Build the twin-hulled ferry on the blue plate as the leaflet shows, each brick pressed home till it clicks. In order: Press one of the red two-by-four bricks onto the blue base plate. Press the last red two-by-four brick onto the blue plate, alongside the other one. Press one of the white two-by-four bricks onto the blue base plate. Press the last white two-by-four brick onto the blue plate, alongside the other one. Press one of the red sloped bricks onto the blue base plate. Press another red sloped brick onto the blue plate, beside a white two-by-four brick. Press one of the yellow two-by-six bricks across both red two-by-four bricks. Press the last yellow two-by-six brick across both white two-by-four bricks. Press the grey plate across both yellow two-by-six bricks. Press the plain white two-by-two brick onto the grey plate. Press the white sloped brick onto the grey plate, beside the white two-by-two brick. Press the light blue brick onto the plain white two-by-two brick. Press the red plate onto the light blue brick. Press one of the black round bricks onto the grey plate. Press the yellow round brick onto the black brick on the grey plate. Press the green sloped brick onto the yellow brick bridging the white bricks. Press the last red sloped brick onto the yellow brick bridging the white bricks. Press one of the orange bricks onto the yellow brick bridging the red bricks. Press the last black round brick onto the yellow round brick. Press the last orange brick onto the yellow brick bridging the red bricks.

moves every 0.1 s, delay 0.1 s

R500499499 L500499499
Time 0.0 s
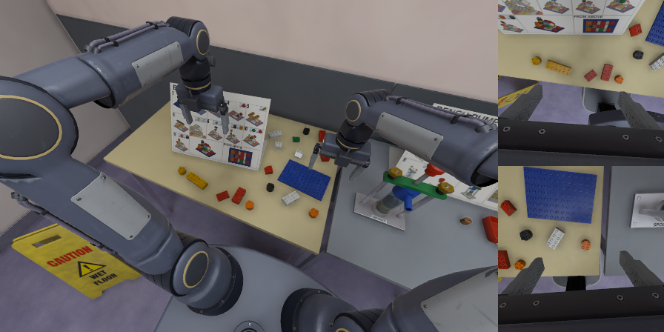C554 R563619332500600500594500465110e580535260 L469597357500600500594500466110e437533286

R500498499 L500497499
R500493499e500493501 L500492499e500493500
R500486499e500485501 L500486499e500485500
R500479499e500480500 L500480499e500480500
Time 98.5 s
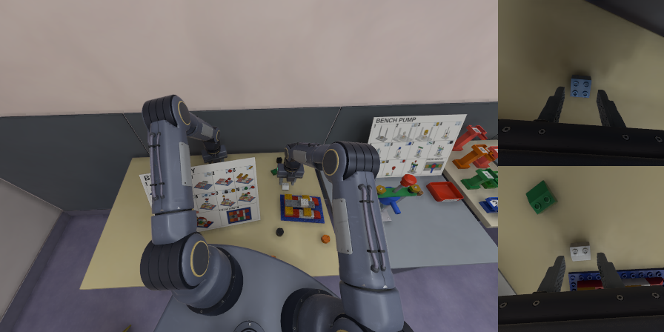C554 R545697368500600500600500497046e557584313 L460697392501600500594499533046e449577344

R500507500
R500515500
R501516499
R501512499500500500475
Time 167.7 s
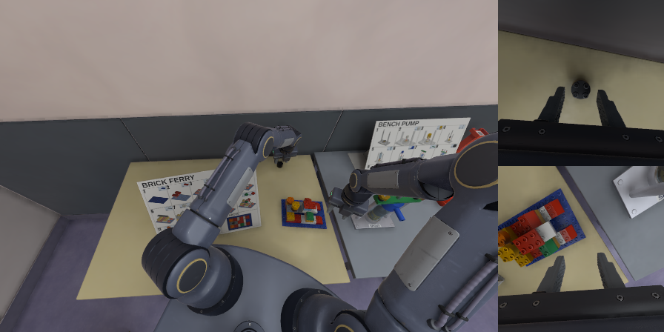C554 R582671320500600500590500457047e579545279 L541697402497598518599500516046e503595339

R499499500
hold
hold
L500507500501500501500
L499514501
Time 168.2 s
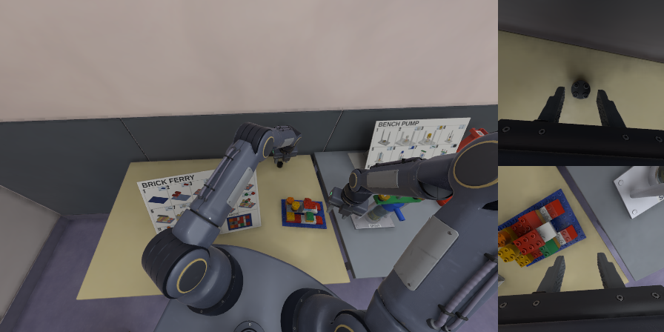C554 R582671320500600500590500457047e579545279 L541697402497598518599500517046e503595339

L499515501
L499512500500499500475
L499507499
L499503499
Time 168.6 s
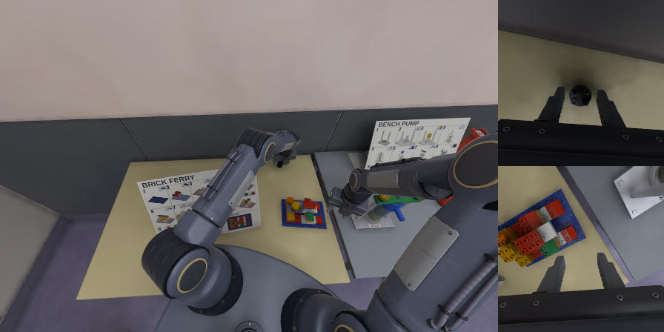C554 R582671320500600500590500457047e579545279 L541703402496598519599501517046e505600340

hold
hold
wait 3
L499490498500503500500
L500481496500508500500
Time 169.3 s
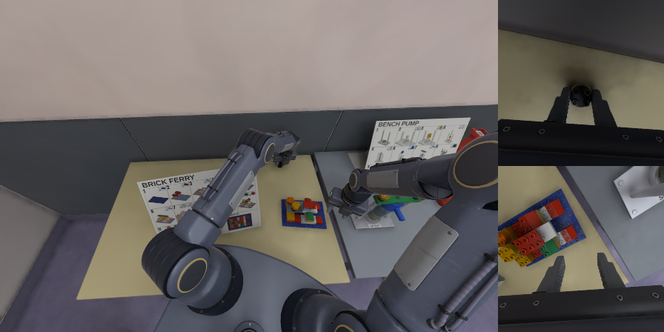C554 R582671320500600500590500457047e579545279 L541704402496598519598501517030e505601340

L502472487500517500500
L503469475500525500500
L504472465500529500500
L504479458500530500500
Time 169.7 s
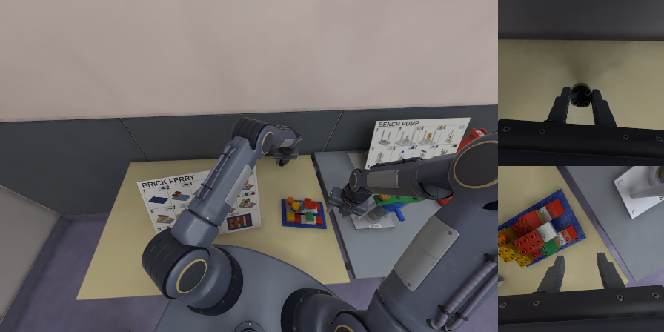C554 R582671320500600500590500457047e579545279 L542693397501598519600501493030e502587338

L505484454500530500500
L505487454499529500500e486475493
L505488454499529500500e486479494
L505487453500530500500e487481494
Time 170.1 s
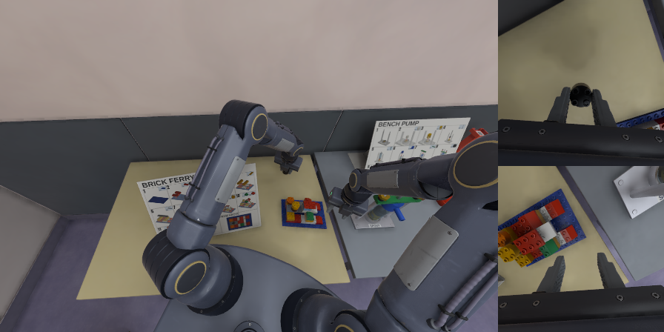C554 R582671320500600500590500457047e579545279 L545686378509598517586501449030e496572334

L505487452500530500500e488482493
L504488452500530500500
L504488452499530500500
L504488454499530501500
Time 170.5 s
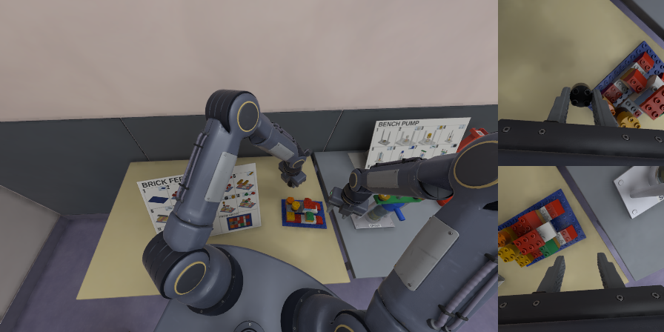C554 R582671320500600500590500457047e579545279 L547680357516598512555501416030e491563330

L504491458500530501500
L503495463500529500500
L502500473499525499500
L501503484499519500500
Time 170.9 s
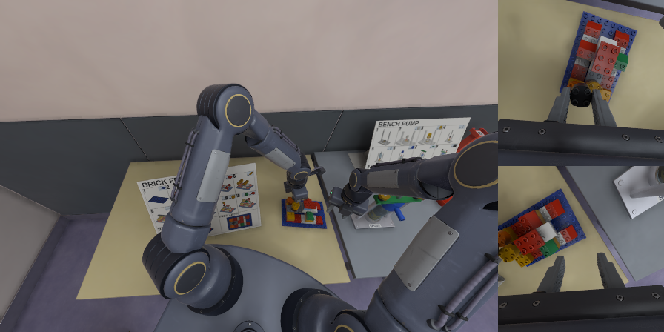C554 R582671320500600500590500457047e579545279 L549676339519598504512501401030e488559329

L500503493500510500500
hold
L499499499500500500500
hold
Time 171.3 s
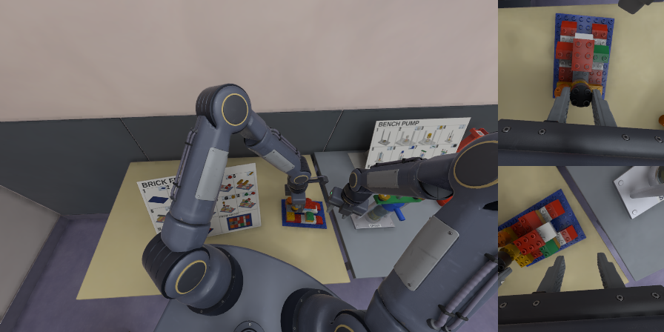C554 R582671320500600500590500457047e579545279 L550678335519598500494501400030e487561330

L499500500
L499503500
L500507501500499500500
L500506500
